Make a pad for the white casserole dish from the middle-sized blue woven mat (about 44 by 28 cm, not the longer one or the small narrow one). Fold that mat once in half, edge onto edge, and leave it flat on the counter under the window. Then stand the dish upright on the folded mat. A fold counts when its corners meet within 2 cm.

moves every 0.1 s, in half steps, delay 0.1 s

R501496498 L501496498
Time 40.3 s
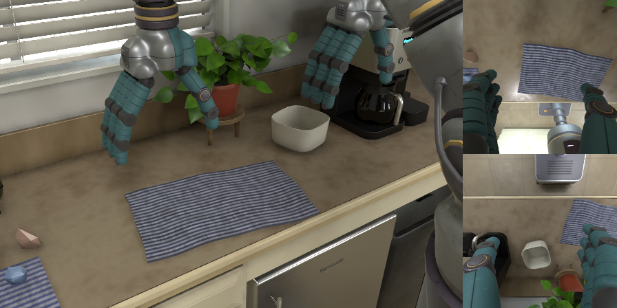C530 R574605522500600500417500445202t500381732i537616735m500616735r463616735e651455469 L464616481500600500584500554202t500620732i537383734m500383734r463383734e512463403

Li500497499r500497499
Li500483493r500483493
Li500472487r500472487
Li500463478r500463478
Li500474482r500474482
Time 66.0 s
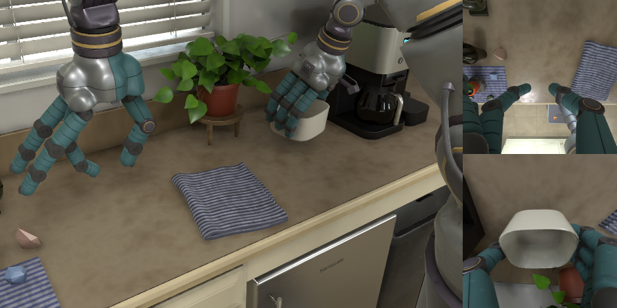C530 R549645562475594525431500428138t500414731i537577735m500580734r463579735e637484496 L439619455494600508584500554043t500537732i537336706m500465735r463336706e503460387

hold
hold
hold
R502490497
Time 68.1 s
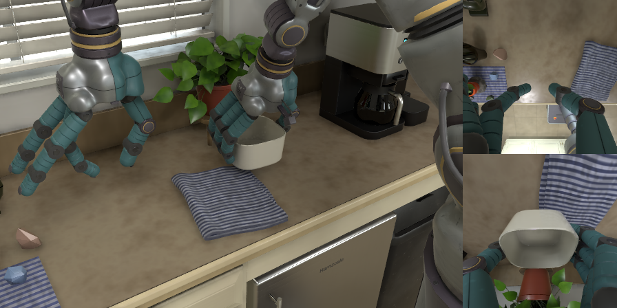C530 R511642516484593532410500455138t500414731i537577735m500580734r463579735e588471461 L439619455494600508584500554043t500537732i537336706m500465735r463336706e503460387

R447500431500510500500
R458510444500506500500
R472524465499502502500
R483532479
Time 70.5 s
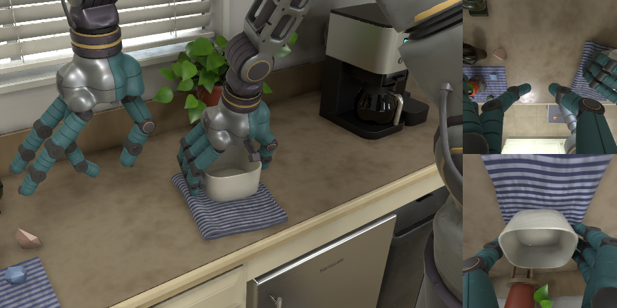C530 R498654499487594533407500464169t500398731i537595735m500595735r463595735e569480449 L439619455494600508584500554043t500537732i537336706m500465735r463336706e503460387

Rm500501500
hold
R504494498
R507476491
R510454485
R511430476
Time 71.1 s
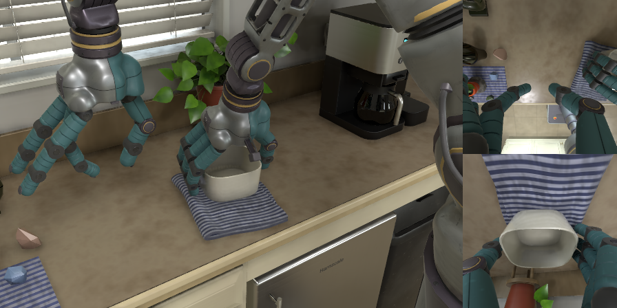C530 R498653499487594533407500464168t500400732i537596735m500597735r463596735e570479448 L439619455494600508584500554043t500537732i537336706m500465735r463336706e503460387

R517416472
R534416483
R553424501
R571446525498502499500
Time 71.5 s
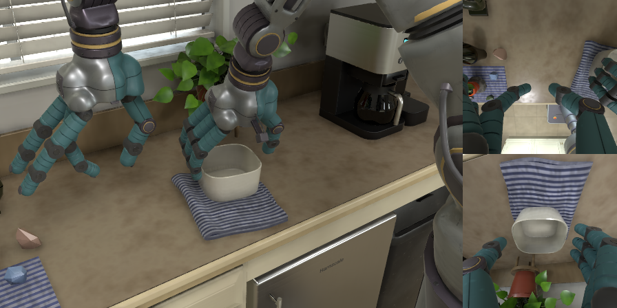C530 R501637494486593533407499463168t500400732i537596735m500597735r463596735e579467445 L439619455495600508584500554043t500537732i537336706m500465735r463336706e503460387

R584464543
R590474550
R589474549
R585472547
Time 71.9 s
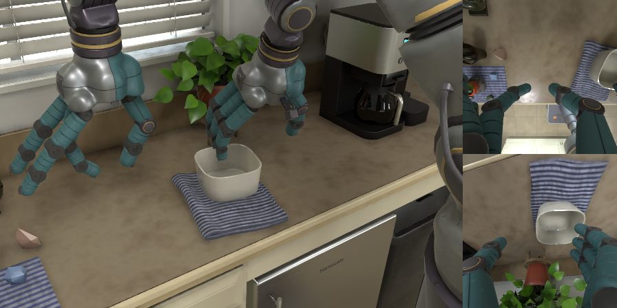C530 R517629501486593533407499463168t500400732i537596735m500597735r463596735e594458449 L439619455495600508584500554043t500537732i537336706m500465735r463336706e503460387

R584474545
R570478537
R553484529
R529490515
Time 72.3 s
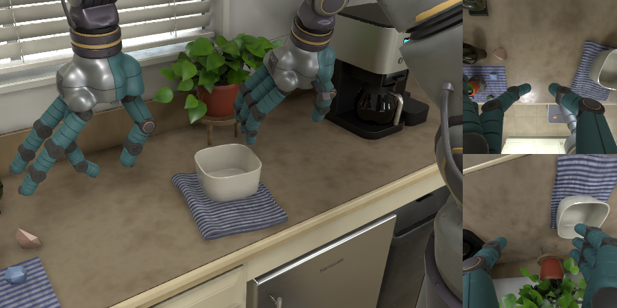C530 R533624511486593533407499463168t500400732i537596735m500597735r463596735e607453453 L439619455495600508584500554043t500537732i537336706m500465735r463336706e503460387

hold
R501496498
hold
hold
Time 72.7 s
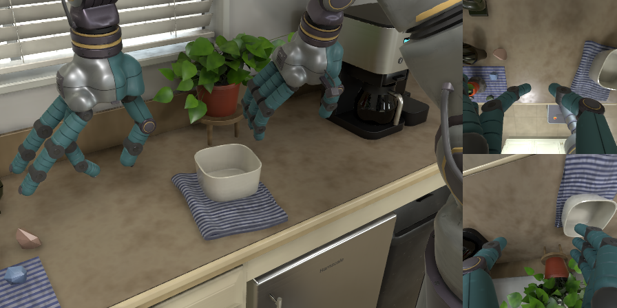C530 R536623513487594533407499464168t500400732i537596735m500597735r463596735e610453454 L439619455494600508584500554043t500537732i537336706m500465735r463336706e503460387

hold
R504498501
hold
hold
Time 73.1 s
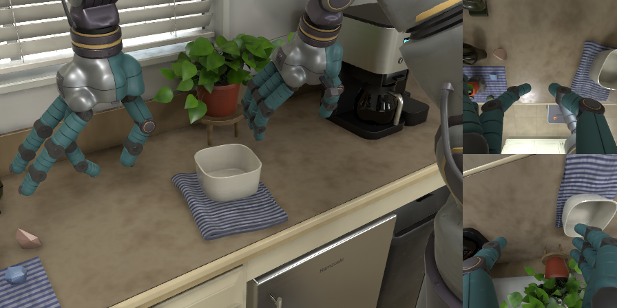C530 R537623513487594533407500464168t500400732i537596735m500597735r463596735e610453453 L439619455494600508584500554043t500537732i537336706m500465735r463336706e503460387

R503498500
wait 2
R486500489
R466504476
R440510460
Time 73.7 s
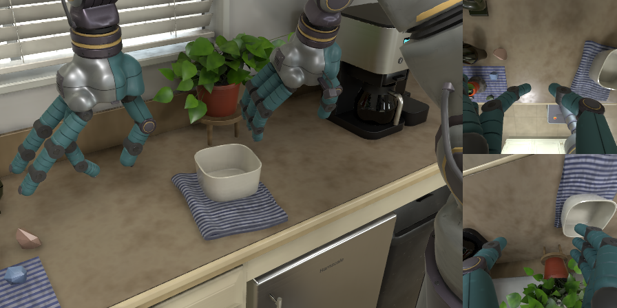C530 R534623512487594533407499464168t500400732i537596735m500597735r463596735e609453453 L439619455494600508584500554043t500537732i537336706m500465735r463336706e503460387

R425514449e437526489
R417514447e431530484
R414514445e429532480
R414516445502500501500e429534480
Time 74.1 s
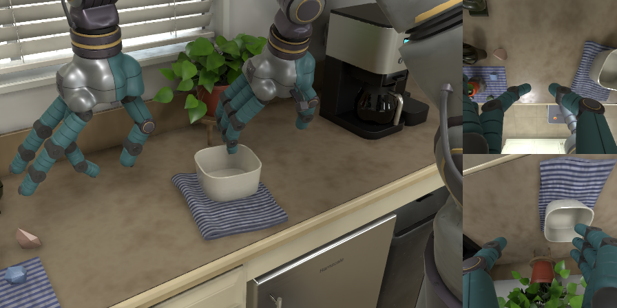C530 R518627502488594533406501465168t500400732i537596735m500597735r463596735e598457450 L439619455494600508584500554043t500537732i537336706m500465735r463336706e503460387

R418518446
R430532463
R451546485
R472560506
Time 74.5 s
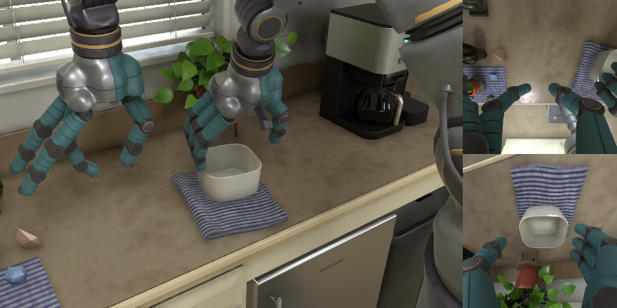C530 R501635492489594534406502465168t500400732i537596735m500597735r463596735e580467446 L439619455494599508584500554043t500537732i537336706m500465735r463336706e503460387

R487562520
R497558523
R498552522
R498546519
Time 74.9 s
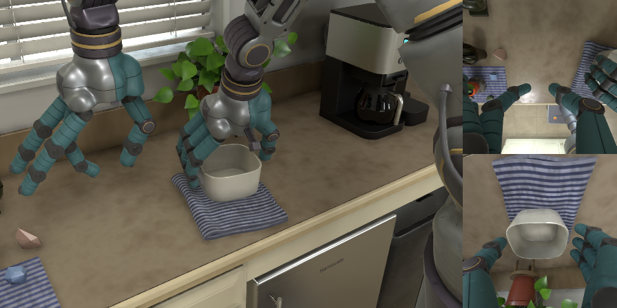C530 R498646496489594533406501465168t500400732i537596735m500597735r463596735e574474447 L439619455494600508584500554043t500537732i537336706m500465735r463336706e503460387

R499540517
R501522511
hold
hold
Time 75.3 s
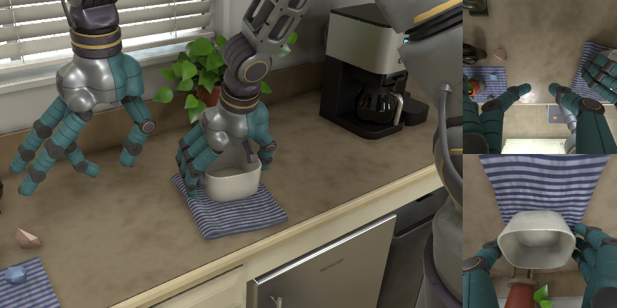C530 R497654499488594533406500465168t500400732i537596735m500597735r463596735e569480449 L439619455494600508584500554043t500537732i537336706m500465735r463336706e503460387

hold
hold
hold
Rt500506500i500495500m500494500r500495500
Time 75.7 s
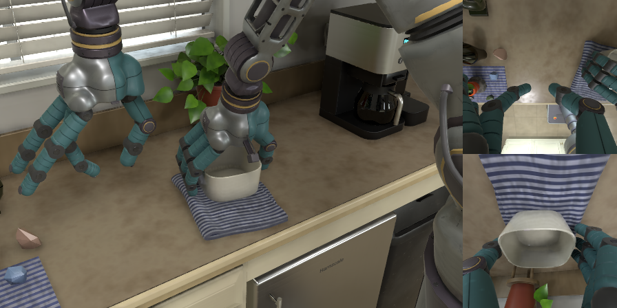C530 R497653499488593533406500465168t500400732i537596735m500597735r463596735e569480448 L439619455494600508584500554043t500537732i537336706m500465735r463336706e503460387

Rt500512500i500489500m500489500r500489500
Rt500512500i500488500m500488500r500488500
Ri500488500m500488500r500488500
Rt500494500i500488500m500488500r500488500
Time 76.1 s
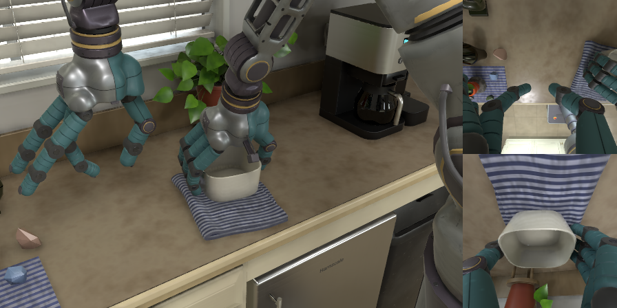C530 R497653499488593533406500465147t500410732i537585735m500585734r463585735e569480448 L439619455494600508584500554043t500537732i537336706m500465735r463336706e503460387

Ri500488500m500488500r500488500
Rt500497500i500499500m500499500r500499500
Rt500515501i500498500m500498500r500499500
Rt500529501i500493500m500493500r500494500
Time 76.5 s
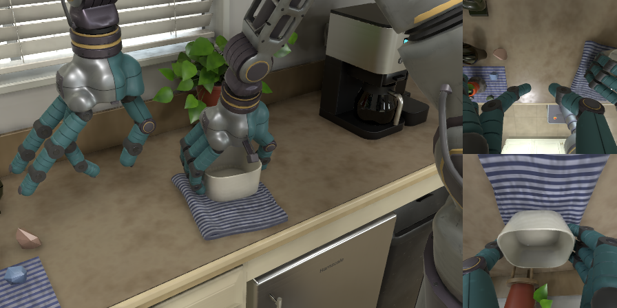C530 R497654499487593533406500465146t500404732i537576735m500578734r463578735e569480448 L439619455494600508584500554043t500537732i537336706m500465735r463336706e503460387

Rt500536500i500487500m500485500r500486500
Rt500530500i500485500m500483500r500484500
R501496498t500532499i500479499m500477499r500478499
R503490500
R504480501
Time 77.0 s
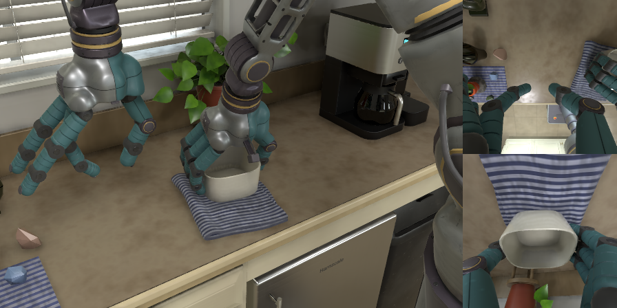C530 R497654499487593533406500465138t500413732i537576735m500580734r463579734e569480448 L439619455494600508584500554043t500537732i537336706m500465735r463336706e503460387

R507470501
R507466501
R507470501
R506478499
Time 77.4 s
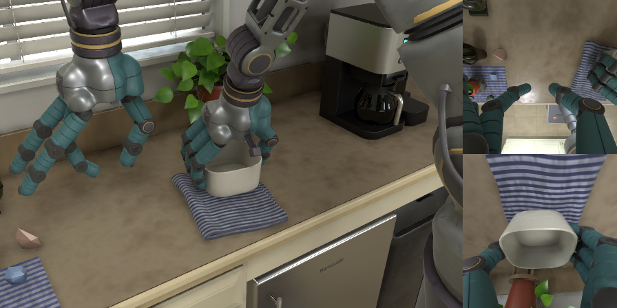C530 R498649499487593533407500465138t500413731i537576735m500580734r463579734e571477449 L439619455495600508584500554043t500537732i537336706m500465735r463336706e503460387

hold
hold
hold
R509498512
R516506522
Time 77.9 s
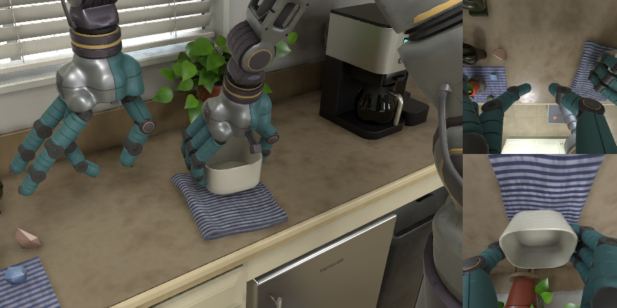C530 R498648499487593533406500465138t500413731i537576735m500580734r463579734e573476449 L439619455494600508584500554043t500537732i537336706m500465735r463336706e503460387

R517512524
R510512513
R506512505
R506510502
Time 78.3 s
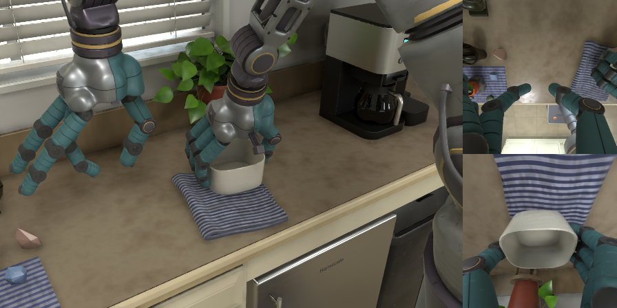C530 R500652503488594533407500465138t500413731i537576735m500580734r463579734e572478451 L439619455494600508584500554043t500537732i537336706m500465735r463336706e503460387

R504504501
hold
hold
hold
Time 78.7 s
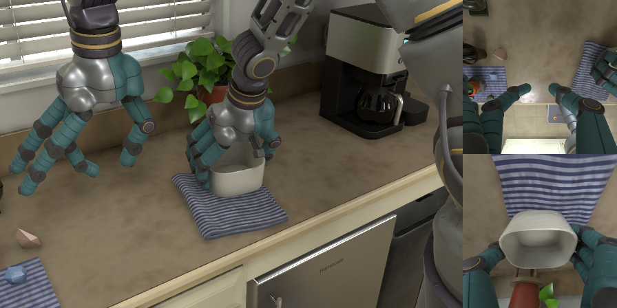C530 R500654504487593533406500465138t500413731i537576735m500580734r463579734e571479451 L439619455494600508584500554043t500537732i537336706m500465735r463336706e503460387

R504500501t500524501i500485500m500483500r500484500
Rt500508501i500495500m500494500r500494500
Rt500499500i500501500m500501500r500501500
Rt500499500i500501500m500501500r500501500
Rt500499500i500501500m500501500r500502500
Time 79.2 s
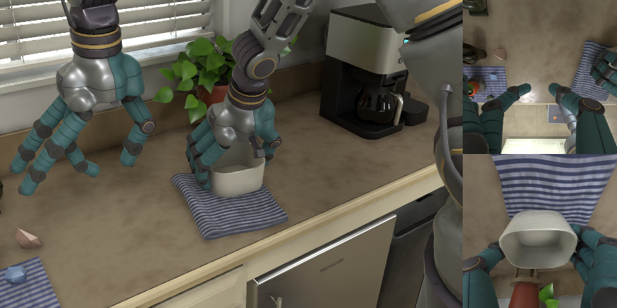C530 R500654504487593533406500465141t500412731i537577734m500581734r463580734e571480451 L439619455494600508584500554043t500537732i537336706m500465735r463336706e503460387

Rt500498500i500502500m500502500r500502500
Rt500496500i500507500m500506500r500506500
Rt500490500i500516500m500512500r500511500
Rt500487500i500517500m500513500r500514500
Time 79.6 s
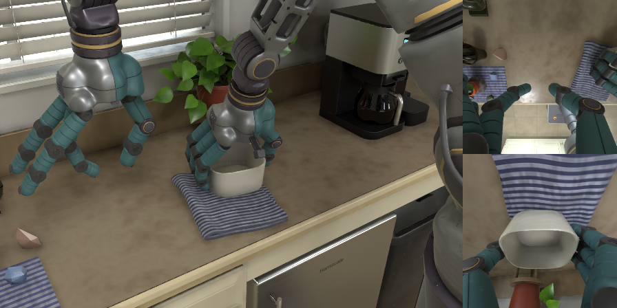C530 R501654504487593533406500465153t500406731i537586735m500588734r463587734e571480451 L439619455494600508584500554043t500537732i537336706m500465735r463336706e503460387

Rt500493500i500511500r500509500
Rt500498500i500504500
Rr500501500
hold
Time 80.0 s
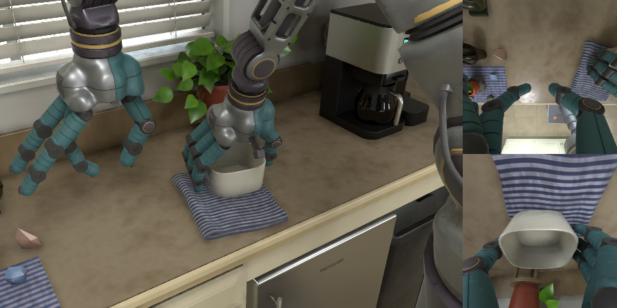C530 R501654504487593533406500465168t500400731i537597735m500597734r463596734e571480451 L439619455494600508584500554043t500537732i537336706m500465735r463336706e503460387

hold
R504494498
R506474489t500500501
R509448482
R514420473
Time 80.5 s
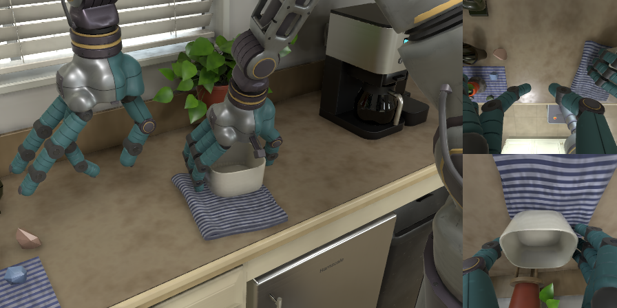C530 R501653503488593533406500465168t500400731i537597735m500597734r463596734e571479451 L439619455494600508584500554043t500537732i537336706m500465735r463336706e503460387

R522408472
R542414492
R566434519
R585456544
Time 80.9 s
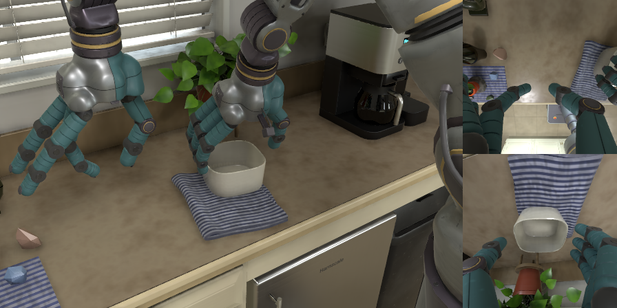C530 R505636499486593534407500464168t500400732i537597735m500597734r463596734e583466447 L439619455495600508584500554043t500537732i537336706m500465735r463336706e503460387

R592470557
R596476560
R596476560
R594476558
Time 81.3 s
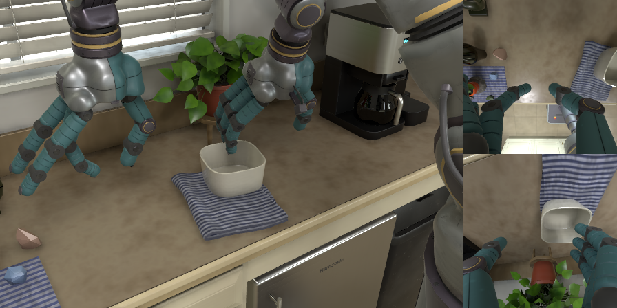C530 R523629509486593533407499464168t500400732i537597735m500597734r463596734e598459452 L439619455495600508584500554043t500537732i537336706m500465735r463336706e503460387

R588478553
R575480546
R558484536
R534490519
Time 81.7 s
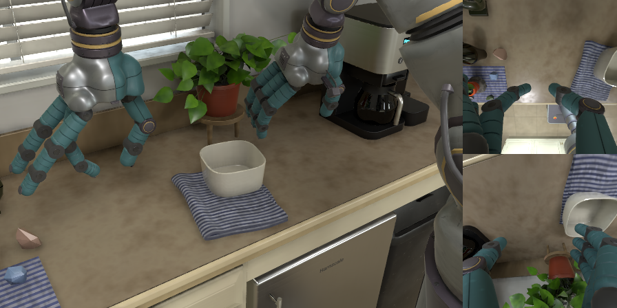C530 R540625521486593533407499464168t500400732i537597735m500597734r463596734e612455457 L439619455495600508584500554043t500537732i537336706m500465735r463336706e503460387

R513496505
hold
hold
hold
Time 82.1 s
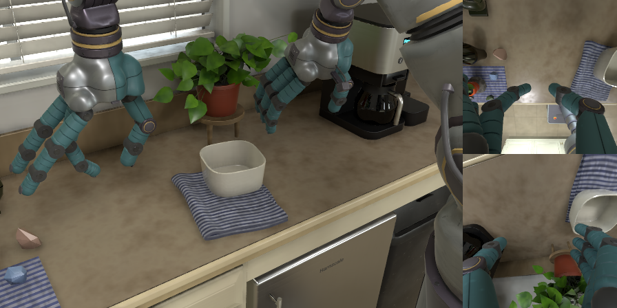C530 R544624523487593533407500464168t500400732i537597735m500597734r463596734e615454459 L439619455494600508584500554043t500537732i537336706m500465735r463336706e503460387

hold
hold
hold
hold
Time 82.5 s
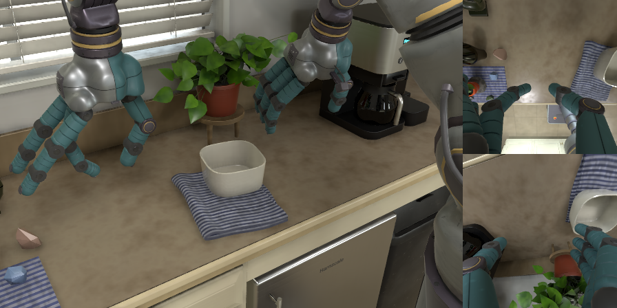C530 R544624523487593533406500465168t500400732i537597735m500597734r463596734e615454458 L439619455494600508584500554043t500537732i537336706m500465735r463336706e503460387

hold
hold
hold
hold
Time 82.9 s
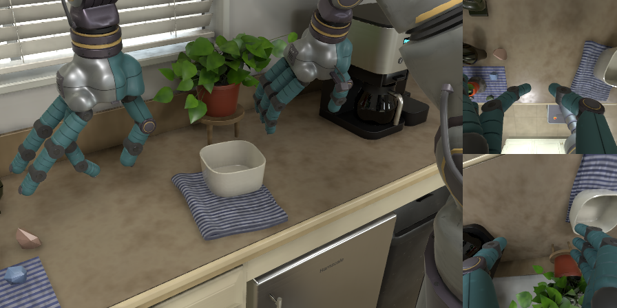C530 R544624523487593533406500465168t500400732i537597735m500597734r463596734e615454458 L439619455494600508584500554043t500537732i537336706m500465735r463336706e503460387

hold
hold
hold
hold
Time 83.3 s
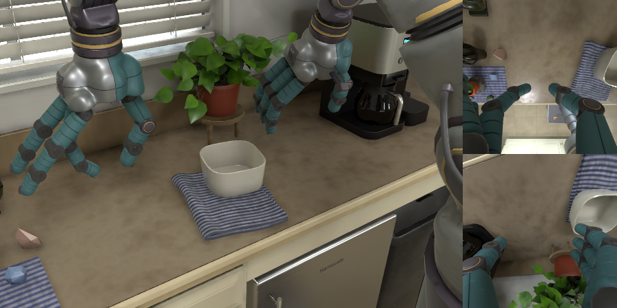C530 R544624523487593533406500465168t500400732i537597735m500597734r463596734e615454458 L439619455494600508584500554043t500537732i537336706m500465735r463336706e503460387

done
